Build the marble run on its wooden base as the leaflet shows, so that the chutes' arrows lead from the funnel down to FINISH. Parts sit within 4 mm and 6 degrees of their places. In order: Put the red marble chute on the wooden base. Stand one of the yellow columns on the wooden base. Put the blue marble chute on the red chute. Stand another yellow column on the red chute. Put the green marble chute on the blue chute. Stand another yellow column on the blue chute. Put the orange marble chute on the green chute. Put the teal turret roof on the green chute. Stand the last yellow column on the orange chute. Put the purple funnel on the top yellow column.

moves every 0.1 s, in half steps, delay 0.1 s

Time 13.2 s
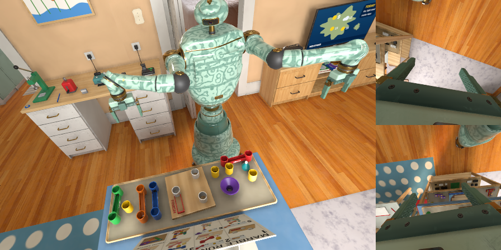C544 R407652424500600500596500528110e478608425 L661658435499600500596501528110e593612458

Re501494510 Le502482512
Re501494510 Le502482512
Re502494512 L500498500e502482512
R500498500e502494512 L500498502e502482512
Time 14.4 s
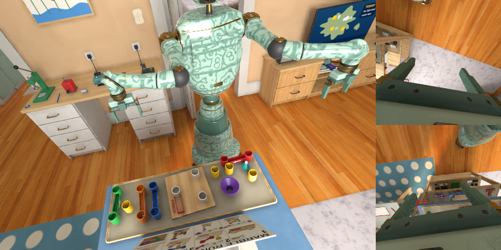C544 R407652424500600500596500528110e478605431 L661658435499600500596501528110e595603464

hold
R500498502
hold
hold
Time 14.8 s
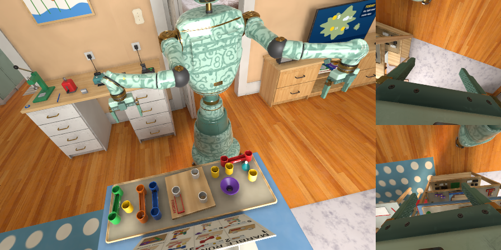C544 R407652424500600500596500528110e478605431 L661658435499600500596501528110e595602464

L500498500
hold
R498498502
R497498507504500501500
R494500513509502505500
R493500521515504508500
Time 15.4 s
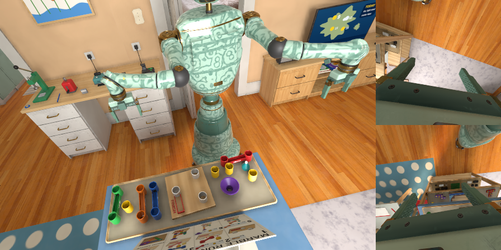C544 R407652424499600502596500528110e478605431 L661658435499600500596501528110e595602464

R490498528522506509500
R485496535528510512500
R480492541533512515500
R477486548539512521500
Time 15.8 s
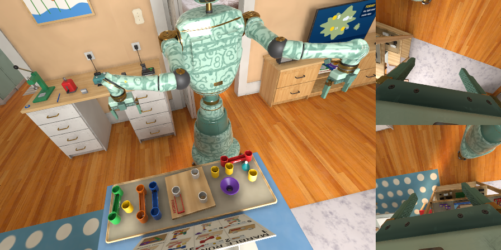C544 R405652429493598516597503523110e478609432 L661658435499600500596501528110e595602464

R473476550544512526500e501528508
R471466551549512533500e501530510
R469454551552514539500e502536512
R468440547555514547500e500544514
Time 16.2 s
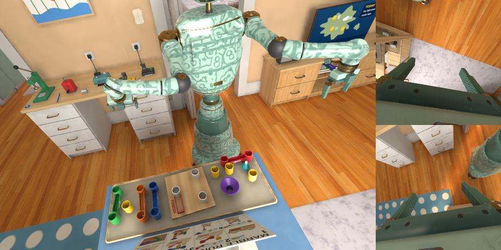C544 R399647440479586546597514517110e478615433 L661658434499600500596501528110e595602465

R471424539558512554500e500548516
R475410524560508562500e501550520
R483396509561502570500e499552522
R496384486564498580500e498556527
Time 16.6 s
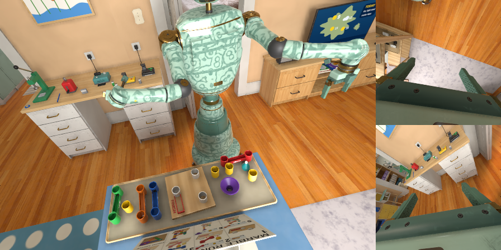C544 R393630448456541580585547523110e478624436 L661658435499600500596501528110e595602464

R512378460565490586500e496558531
R532380431566482591500e495558535
R559388403566472595500e496560539
R587408374569460597500e494562543
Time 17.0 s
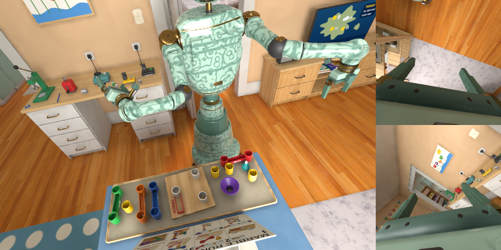C544 R397605437445469578542570558110e477635442 L661658434499600500596501528110e595602465

R616440350570450595500e495560547
R648478333574438594500e491560552
R677526327578430592500e490558556
R702578333584426589500e488556558
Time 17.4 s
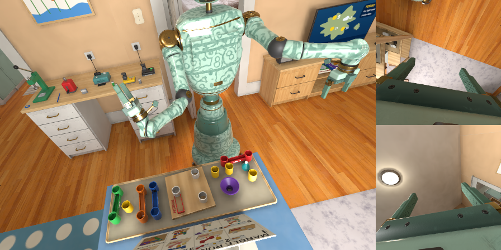C544 R423595405467409526471536589110e477647451 L661658435499600500596501528110e595602464

R717610353590448592500e478552558
R721622379587498613500e460548556
R704638404563546644500e441542553
R666672429528568668500e430536549
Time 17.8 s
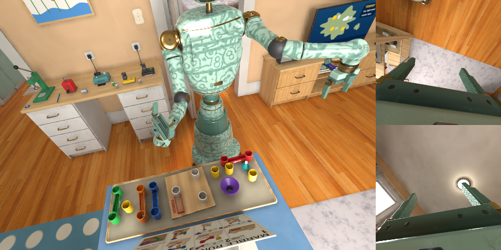C544 R468617376534414463458451576110e472658463 L661658434499600500596501528110e595602464

R626700451496568684500e426530547
R606642481458546668500e429514526
R619516511425508624500e438490489
R639422540411478584500e450470459
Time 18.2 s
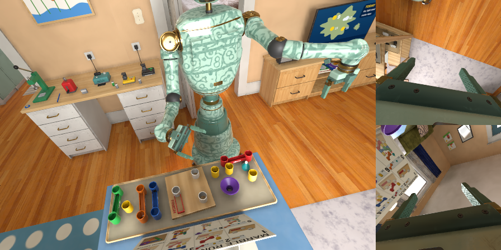C544 R496648367579482441553470580110e459663471 L661658435499600500596501528110e595602464

R649404567410464562500e456462450
R642426589413458553500e459460451
R626456605416456547500e459458453
R608484616421456540500e458458460
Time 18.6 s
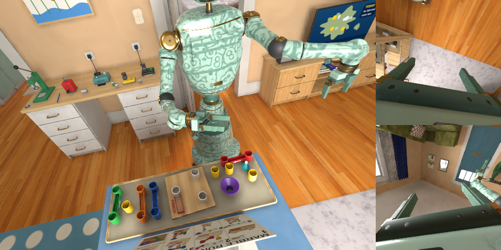C544 R526631382596493472528545585110e450657463 L661658435499600500596501528110e595602464

R593508624424454535500e458458464
R571530625432454532500e461458467
R550548622440452531500e463456469
R532562609447450536500e472448464
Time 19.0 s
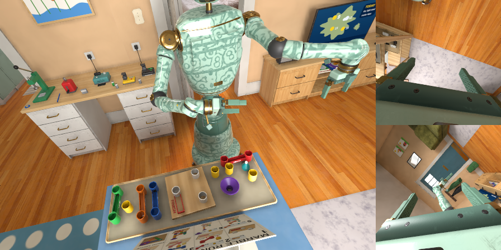C544 R543634404600509498494582557110e441649456 L661658435499600500596501528110e595602464

R512574585452450547500
R488582554456456557500
R466582527461462562500
R445574508464466562500
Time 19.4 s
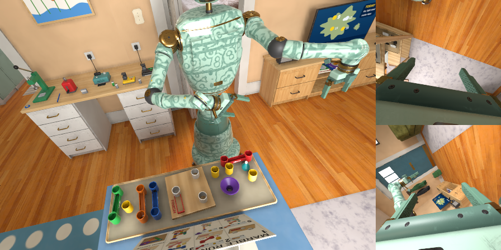C544 R546652422584549522447584513110e438638447 L661658435499600500596501528110e595602464

R432564492468472559500
R422556479470478557500
R417544472474484554500
R415532468477488550500e493438479
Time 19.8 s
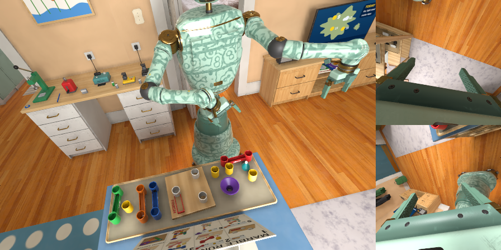C544 R532666420552583520418555483110e437624440 L661658435499600500596501528110e595602464

R416522466478490546500
R420514465482492541500
R426508466485494537500
R433502471486496532500
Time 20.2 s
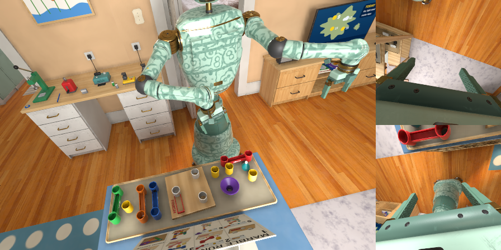C544 R515671413522597509407524472110e436613437 L661658435499600500596501528110e595602464

R444498476490498526500
R455496480491500522500
R463494485492500517500
R474494490495500511500
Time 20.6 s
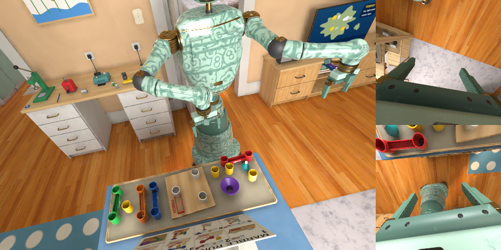C544 R503671407504600501405504469110e435608436 L661658435499600500596501528110e595602464

R485498496499500506500
hold
hold
hold
hold
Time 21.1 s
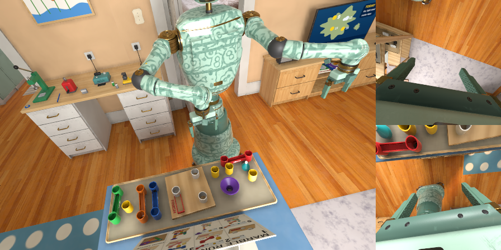C544 R500671406500600500405500469110e434606435 L661658435499600500596501528110e595602464

R500498502
hold
R500498502
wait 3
L502498500500502498500
L504496499499504496500
L508492497501508494500
L511490494501510492500
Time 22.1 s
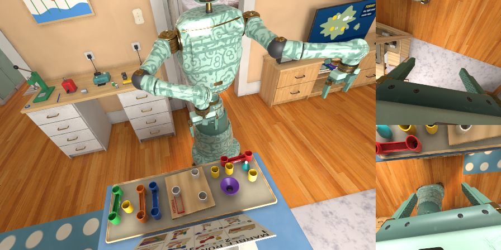C544 R501671406500600501405500469110e434606435 L661658434501600500596499526110e595602464

L513490492501512490500e500516502
L515488490500516488500e502520502
L516486486502520486500e502518502
L516484484504524483500e502520502
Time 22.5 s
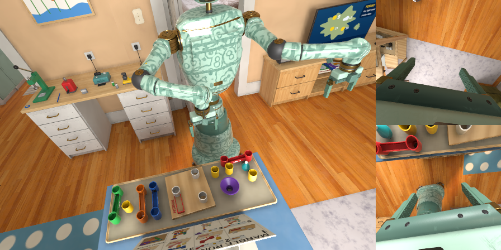C544 R501671406500600501405500469110e434606435 L664656433508600500598492517110e595605465

L515484480506528483500e503520504
L512484474505530481500e501524504
L508486471507534481500e501528506
L501490467509538480500e497530507
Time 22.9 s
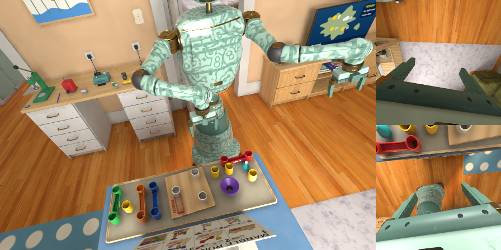C544 R501671406500600501405500469110e434606435 L667652428520598501598480498110e596609466

L495492464511542478500e495532505
L488496459515546478500e493534509
L478504457519550479500e495536509
L469514456523554480500e495540511
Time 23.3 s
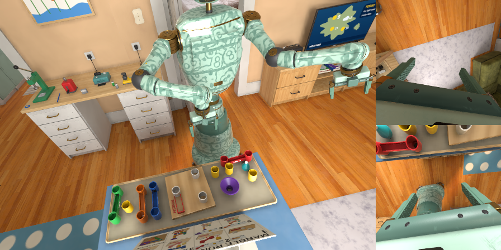C544 R501671406500600501405500469110e434606435 L667651420535594501588467466110e595615467

L461526455526556482500e494542513
L451538457530558482500e490542516
L442552462534562483500e488544518
L435564469538564484500e489550522
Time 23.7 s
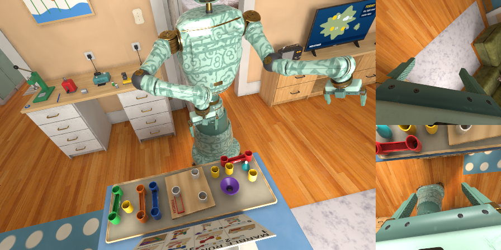C544 R501671406500600501405500469110e434606435 L659656411548587502562467429110e594623470

L452556479530558486500e500556528
L501510494505540489500e519556536
L549450505477520491500e538548539
L571406516458508492500e548538539
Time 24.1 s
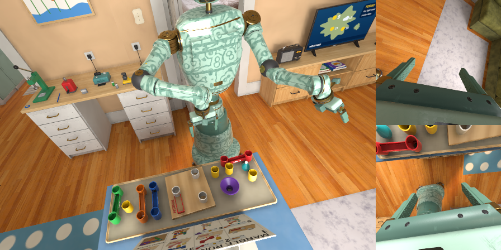C544 R500671406500600501405500469110e434606435 L650665407558582497525478406110e594634475

L564388523456506488500e548532540
L550378527457510484500e548528541
L531372522449514485500e553528547
L498394488427514500500e569524561
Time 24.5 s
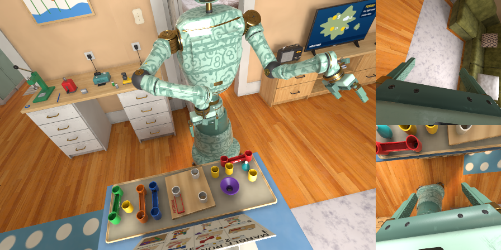C544 R501671406500600501405500469110e434606435 L664644410563571469516449415110e604642484

L462450449414508533500e579516567
L441508430417504567500e576506566
L436546437432498587500e569500561
L437562457446492601500e565494559
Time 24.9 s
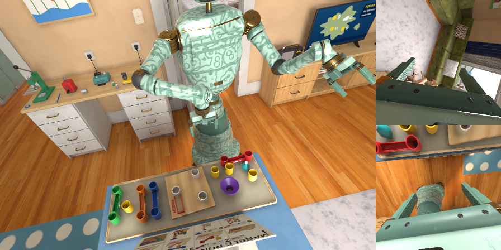C544 R501671407500600500405500469110e434606435 L658632402549554432527416453110e618645496

L442568476457488609500e561490560
L449566493470482613500e557484558
L444562506482480616500e556476554
L417548514499488605500e555464543
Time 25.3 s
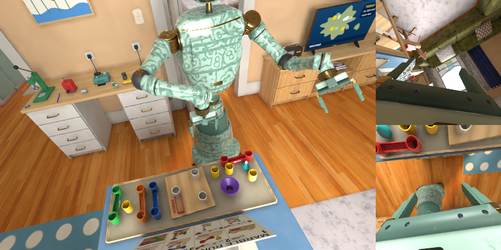C544 R501671406500600500405500469110e434606435 L645645396516554417584449483110e630644508

L380530521516510568500e547452519
L353510529525534521500e535446491
L350506542528550486500e525446476
L365512556530554471500e520446471
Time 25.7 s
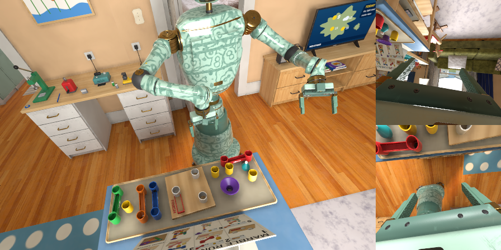C544 R501671406500600500405500469110e434606435 L622653400484561422597495477110e639635512

L389520571530554469500e516446473
L415528583530550469500e515450480
L436530590530546469500e514452482
L457532591530542469500e512456484
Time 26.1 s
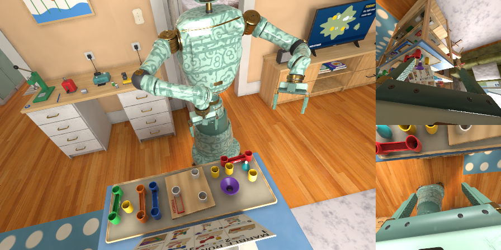C544 R501671406500600501405500469110e434606435 L597657414474580445579485440110e643625508

L471530591530538471500e510456486
L485528589529536474500e511458490
L496524585527532474500e509460493
L504520580525528476500e507466495
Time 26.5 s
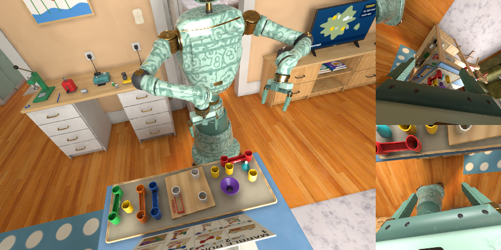C544 R501671406500600501405500469110e434606435 L590665433480593470555485418110e646617506

L508516572523524478500e508468497
L513512565519520481500e506472497
L514508557518518483500e506476499
L513506549516514488500e504480497
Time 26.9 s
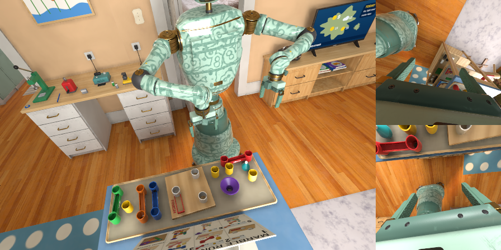C544 R501671406500600501405500469110e434606435 L591669449491599488537492407110e647610506

L514504538513512490500e502482498
L510502529509510491500
L509500521507506493500
L504500512
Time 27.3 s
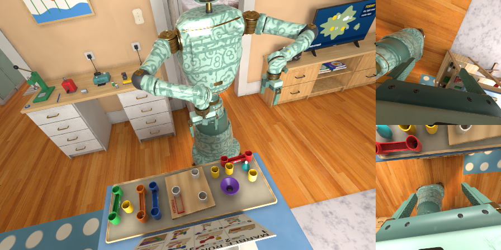C544 R501671406500600500405500469110e434606435 L593671458498600498528499404110e648607506

L503498504
hold
hold
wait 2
B502497499
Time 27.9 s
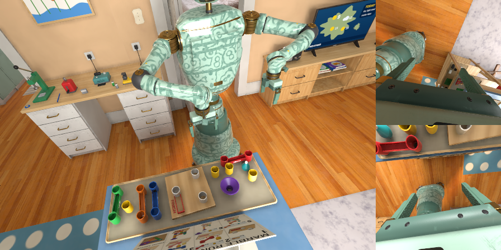C544 R501671406500600501405500469110e434606435 L594671459500600500527500404110e648607506

B506494498
B509491498
L498500498 B511488497
B514485496
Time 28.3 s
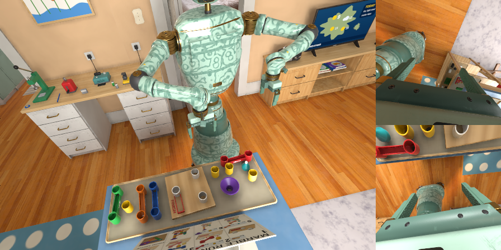C544 R498671403500600500405500470110e432606433 L591671456500600500526500404110e647607503

B517482495
B519479495
B521476494
B523474493
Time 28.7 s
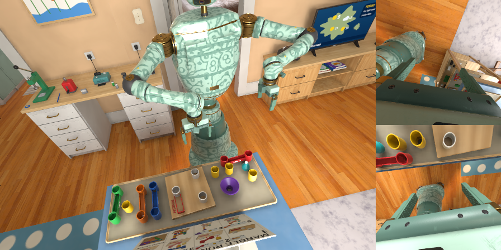C544 R490671394500600500404500471110e426606426 L585671446500600500525500403110e641607493

B526472493
B527471493
B528470492
B528469492
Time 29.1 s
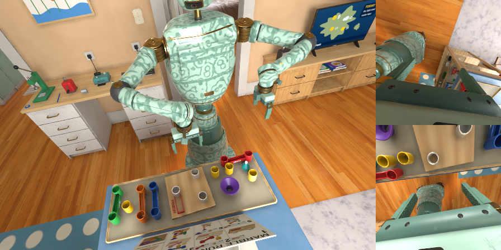C544 R479671381500600501404500473110e415606414 L574671430500600500523500403110e632607477

B529468492
B529468492
B529468492
B528469492
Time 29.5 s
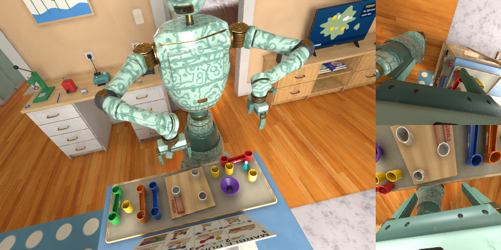C544 R466671367500600501403500475110e403606402 L562671414500600500521500402110e621607459

B528469492
B526471492
B524473493
B523476494
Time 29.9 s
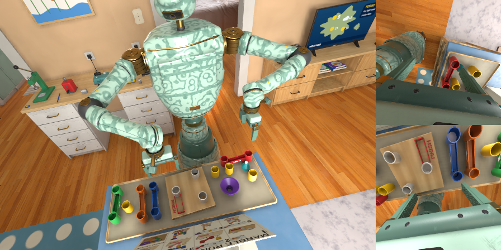C544 R453671354500600501403500478110e391606390 L550671398500600500518500402110e610607442

R501498504498500500500 L503500503500502500500 B521477494
B519479494
B516483495
L499498502 B514485496
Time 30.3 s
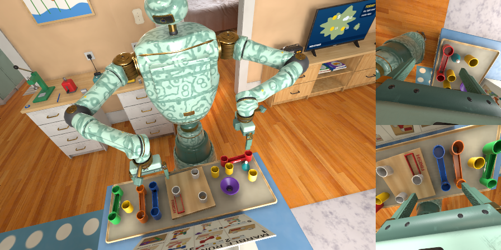C544 R443671344500600500402500479110e381606381 L541671387500600500516500401110e602607429

B510488498
B507492498
B505495499
hold
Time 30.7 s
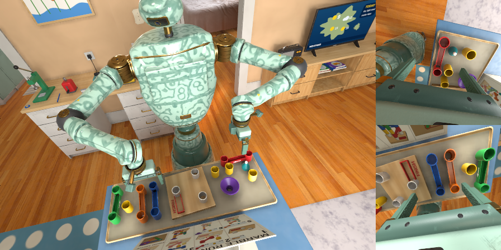C544 R439671340500600500402500480110e376606376 L537671382500600500515500401110e597607422

R502498501
hold
hold
hold
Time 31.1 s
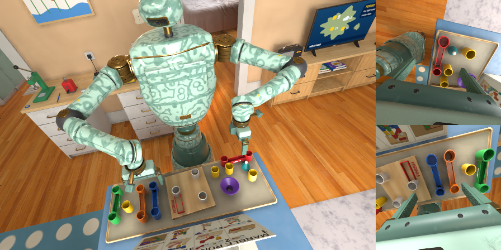C544 R439671339500600500402500480110e376606376 L537671382500600500515500401110e596607422

hold
E512509
E538528
E567549
E583561
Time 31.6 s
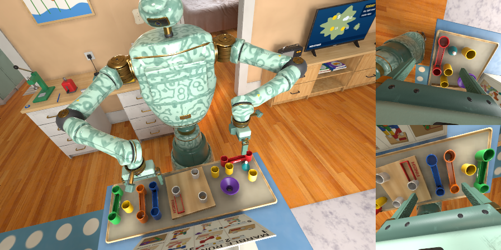C544 R439671339500600500402500480110e376606376 L537671382500600500515500401110e596607422

E577557
E551538
hold
hold
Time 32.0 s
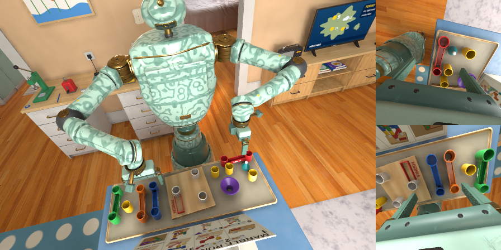C544 R439671339500600500402500480110e376606376 L537671382500600500515500401110e596607422

hold
hold
hold
hold
R496506497500500500460 L500512500500500500460
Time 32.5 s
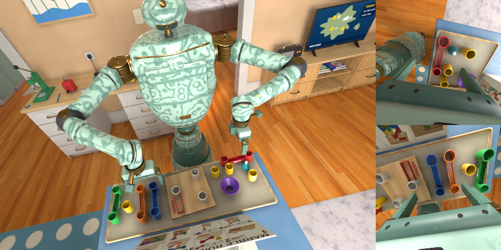C544 R439671339500600500402500480110e376606376 L537671382500600500515500401110e596607422

R495516491500500500460 L498528498500500500460
R490530485500500500460 L496544497500498500460
R489538478500500500471 L497552495500498500470
R487540478 L498544498500498500500
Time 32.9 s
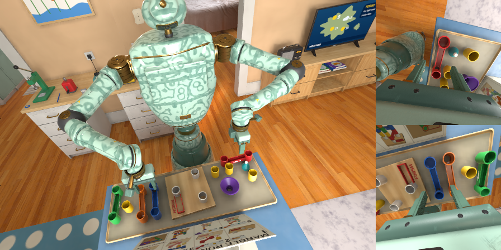C544 R437675337500600500402500480044e376607376 L536678381500600500516500401047e596610421

R488534482 L498528498
R492524487 L500514500
R495516491
hold
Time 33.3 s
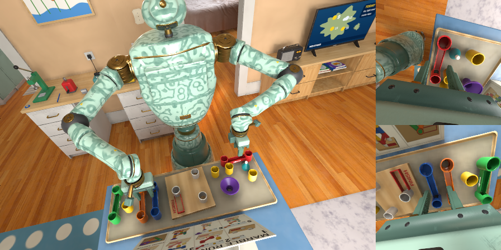C544 R435682333500600500402500480041e378611376 L536683380500600500516500401041e594614421

hold
R500500500500498500500
hold
hold
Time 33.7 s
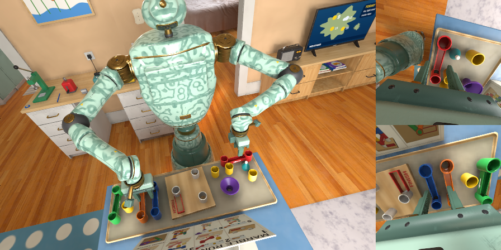C544 R435683333500600500402500479041e378611376 L536683381500600500516500401041e594614421

R500498502
hold
L498500500
L492508497
L487520494
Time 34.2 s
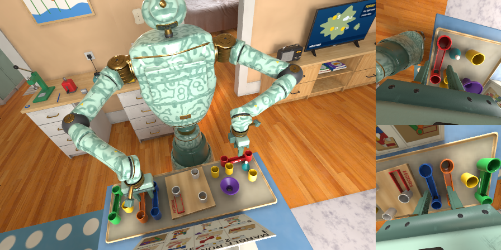C544 R435683333500600500402500479041e378611376 L536683380500600500517500401041e594614421

L485538494498498500500
L489552494
L492550497
L498538500
